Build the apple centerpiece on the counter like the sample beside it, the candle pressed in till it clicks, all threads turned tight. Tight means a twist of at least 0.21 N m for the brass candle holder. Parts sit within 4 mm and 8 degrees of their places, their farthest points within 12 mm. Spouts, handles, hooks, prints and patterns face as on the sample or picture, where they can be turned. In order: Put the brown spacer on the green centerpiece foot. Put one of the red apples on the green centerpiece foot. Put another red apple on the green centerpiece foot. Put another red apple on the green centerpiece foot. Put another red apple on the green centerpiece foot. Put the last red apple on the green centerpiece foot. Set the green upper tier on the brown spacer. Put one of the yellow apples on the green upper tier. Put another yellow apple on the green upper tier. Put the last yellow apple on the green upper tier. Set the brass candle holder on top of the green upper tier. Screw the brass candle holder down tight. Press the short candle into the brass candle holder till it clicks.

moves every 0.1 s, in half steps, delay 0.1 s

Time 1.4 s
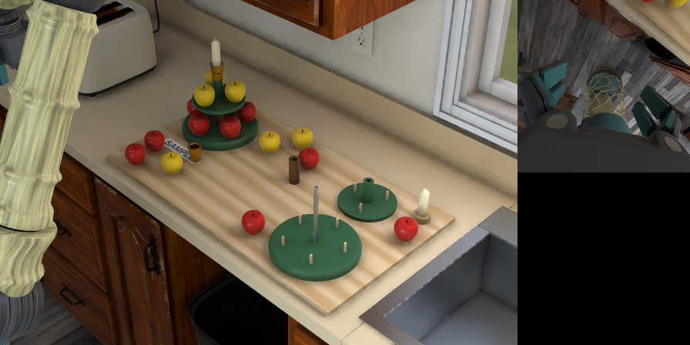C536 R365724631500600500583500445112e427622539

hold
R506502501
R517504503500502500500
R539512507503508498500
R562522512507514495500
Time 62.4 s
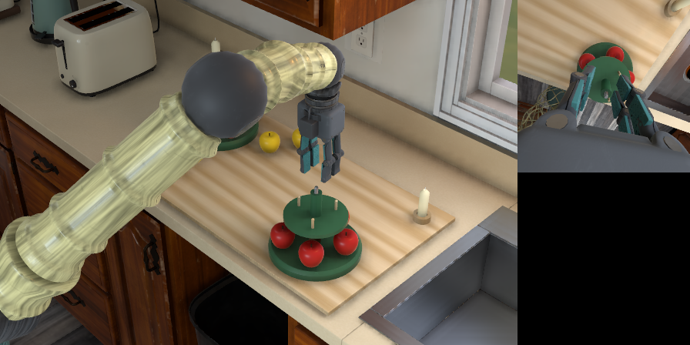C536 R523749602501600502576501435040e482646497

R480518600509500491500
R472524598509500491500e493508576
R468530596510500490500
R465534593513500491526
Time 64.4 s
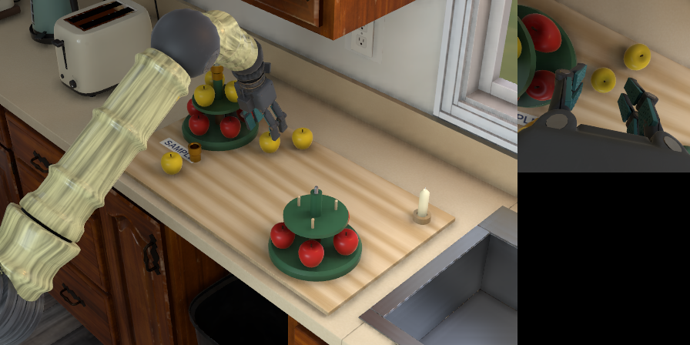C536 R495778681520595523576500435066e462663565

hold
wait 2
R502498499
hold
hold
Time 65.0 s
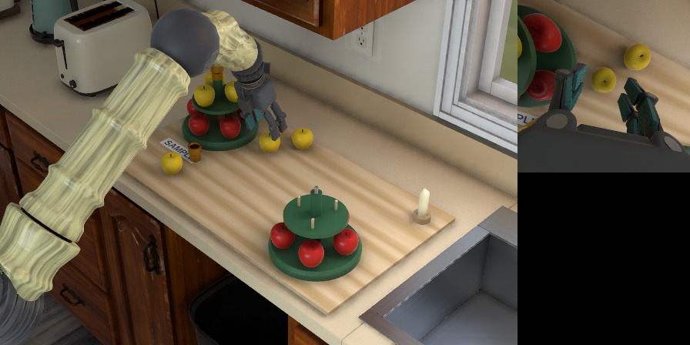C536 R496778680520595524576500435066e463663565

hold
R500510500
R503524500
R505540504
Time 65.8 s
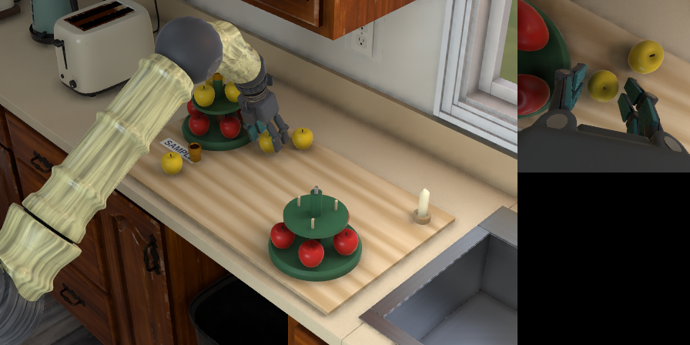C536 R497789682520595523576500435066e463670570

hold
R500500500
R498500501500500500460
R500500500500500500460
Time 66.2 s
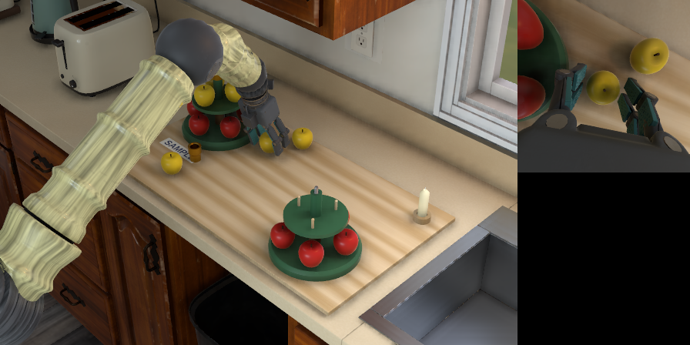C536 R497790682520595523576500435066e463670570

R500498500500500500460
R500498500500500500460
R500498500500500500490
R500488500500500500490
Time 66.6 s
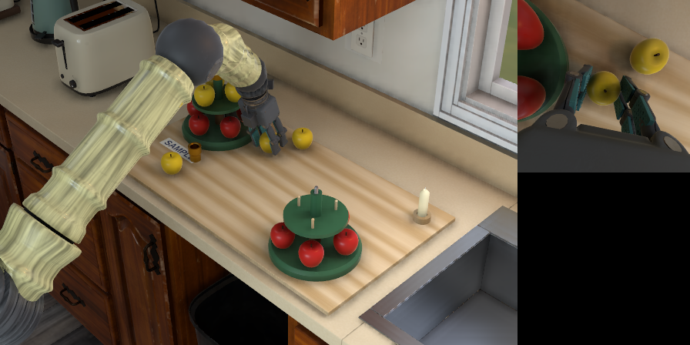C536 R497790682520595523576500435048e463670570

R501476494500500500490
R510468469500502500500e511472467
R519468437500504500500e517458448
R526470415500506500500e516450437
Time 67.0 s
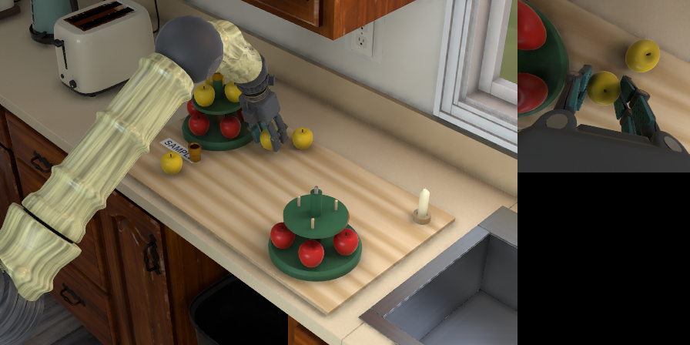C536 R499785677520595523575500434048e465664563

R530468408500508500500
R533466408498508501500
R536466409498510501500
R537466407498512501500
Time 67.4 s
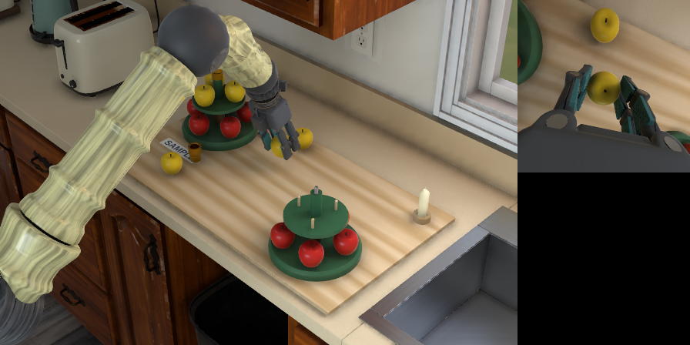C536 R506778657521595523571501430048e468653548

R537464410498512501500e508460428
R537462410497512500500e507464427
R538462409497512500500
R540460411500512500500
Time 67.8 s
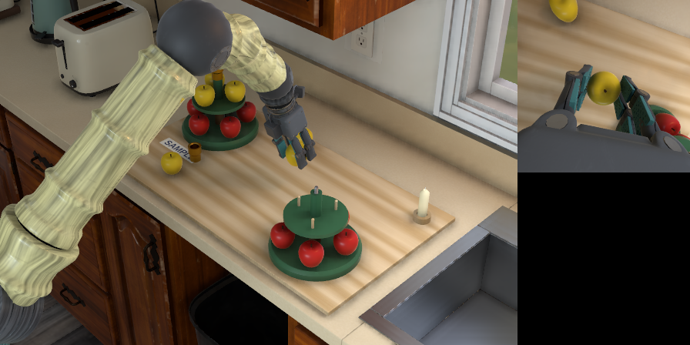C536 R515771638523595521565501424048e469644532

R538460412500510500500
R537462410497510500500e504474423
R538464409497510500500
R538466409
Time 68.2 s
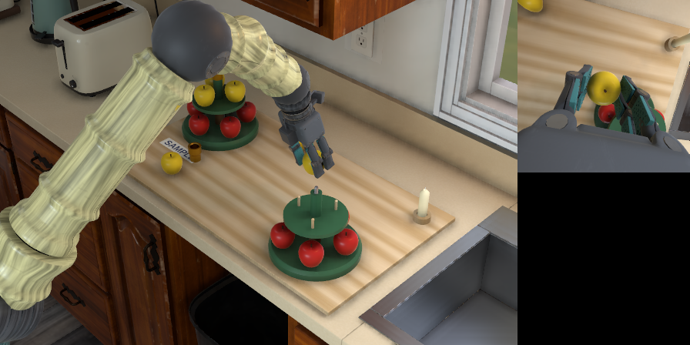C536 R523762618525595519559501419048e470638514

R533468408498504501500
R525476411
R517486420e501490428
R508496443e500494448
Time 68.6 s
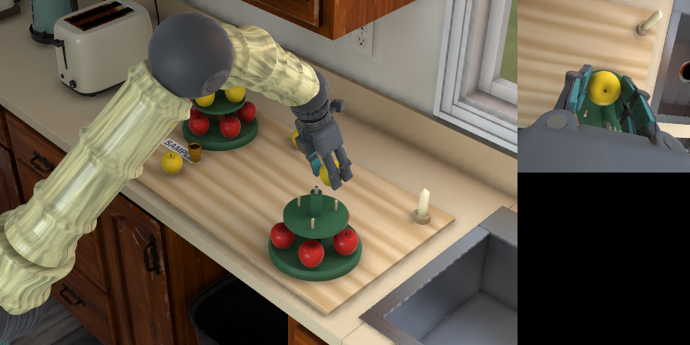C536 R530757598525595518557501418048e471635496

R503502466e499496474
R498502487e496498491
Re499498498
hold
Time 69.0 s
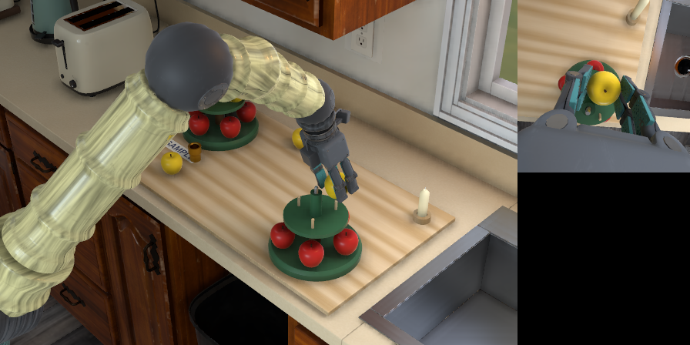C536 R531757592525595518557501418048e471635493

R500498500
hold
R501506502
R501516502
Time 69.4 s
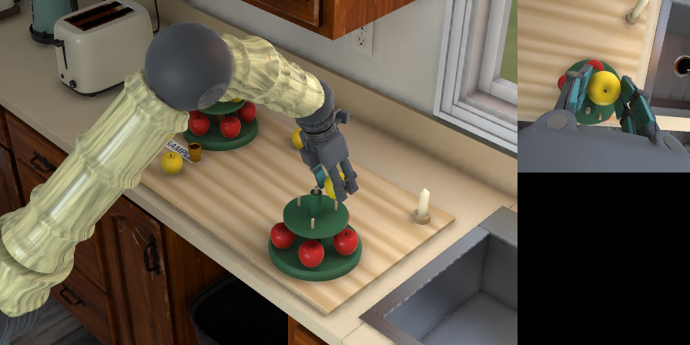C536 R531757591525595518557501418048e471635493

R500524503
R498528501
R498526501
R498522501
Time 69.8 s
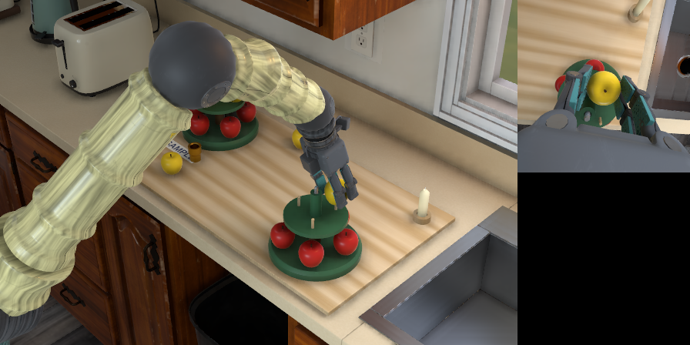C536 R531763592525595518557501418048e472636497

R498518501
R498512501500500500516e506506501
hold
hold
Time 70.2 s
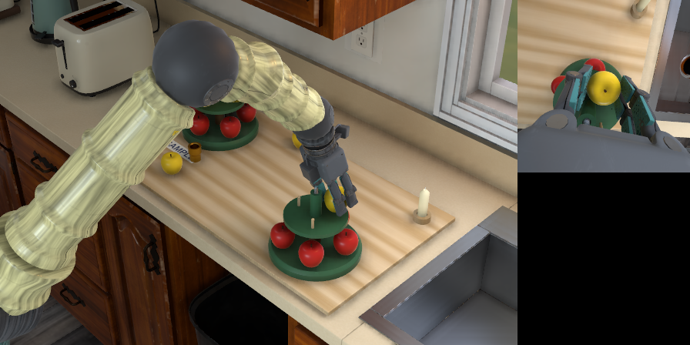C536 R531766592525595517557500418055e473637498

hold
R498498501
R498486501
R498472501
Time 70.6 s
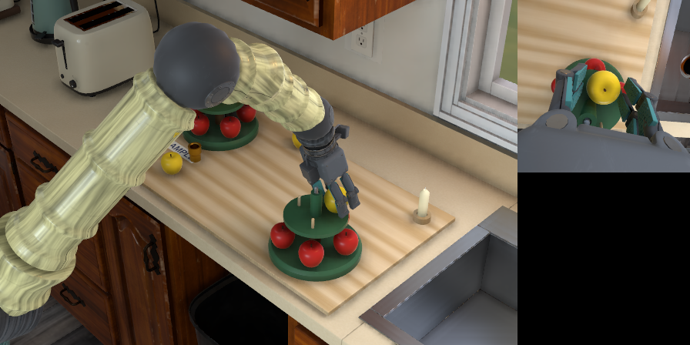C536 R531766592525595517557500418065e473637497

R494450509
R489438523
R474446546497500502500e488490511
R454466567496500505500
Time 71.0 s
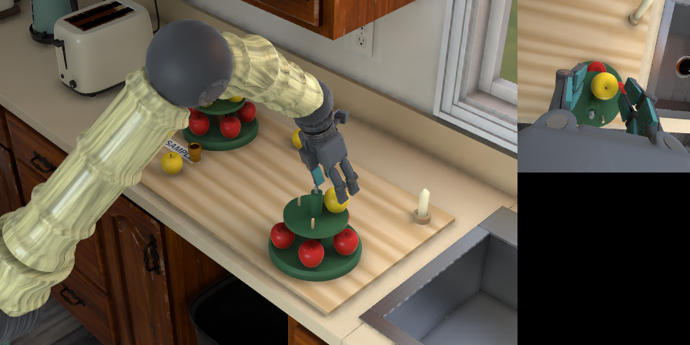C536 R529755595525595517557501418065e470634496

R440488577495500506500
R427502576496500508500
R419512572496500508500e487502565
R418518568496500508500e489506564
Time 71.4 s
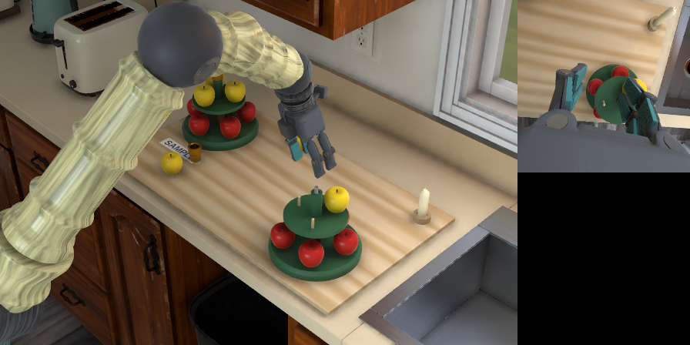C536 R515753611520597514556500417065e466633511

R417524563494500509500e486508566
R414528561493500510500e485510565
R411526561495500511500
R411528558495500511500
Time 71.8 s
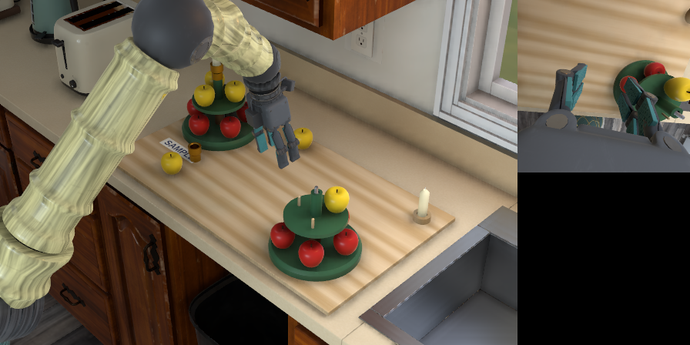C536 R496758625513599509556500417065e462635525

R413530557494500509500
R414530556494500509500e485518562
R412532555495500511500e489522557
R412532552497500510500e483522559
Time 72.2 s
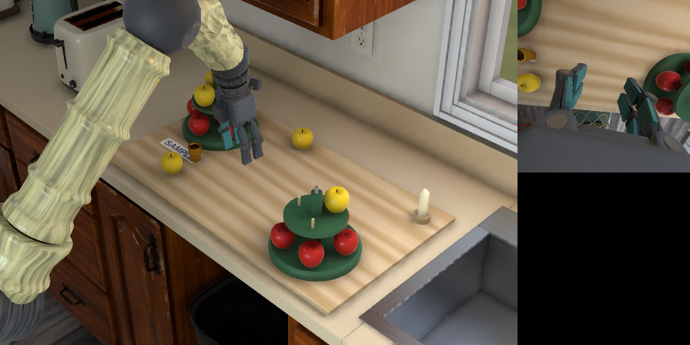C536 R477765638506600504556500417065e457639540

R412532552496500508500e477520561
R411532554497500507500e474522563
R411534554499500506500e469522564
R415532553498500504500e465522561
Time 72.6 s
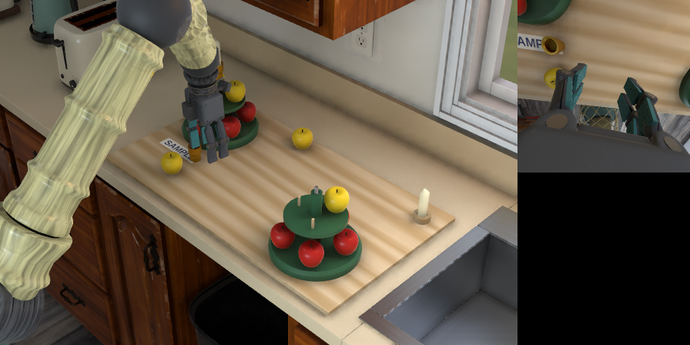C536 R457772649501600501556500417065e450643554

R420530549e464522560
R430528547e465520551
R448520534
R468512520
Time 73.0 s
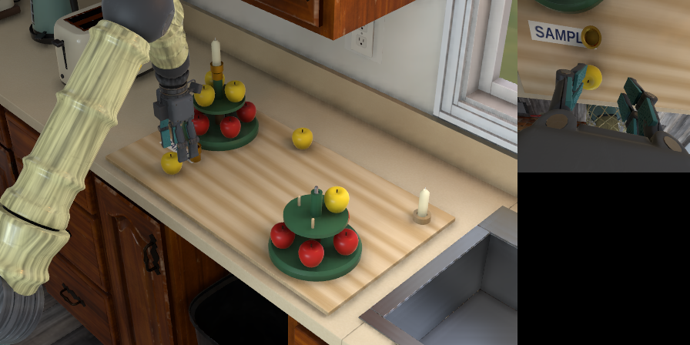C536 R441779660500600499556499417065e442647566

R489506508
R498502501
hold
hold
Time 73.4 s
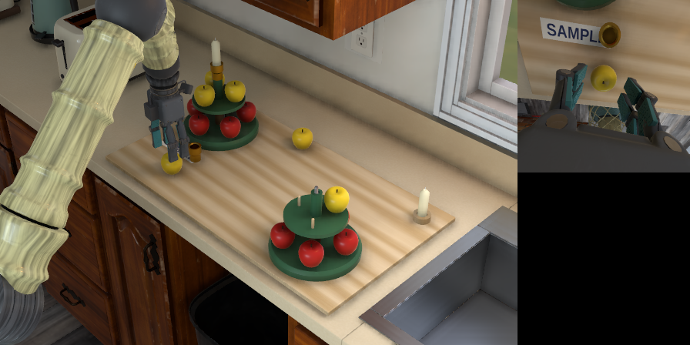C536 R438780661500600500556500417065e441648567

R500508500
R500522500
R500538500
R500546500
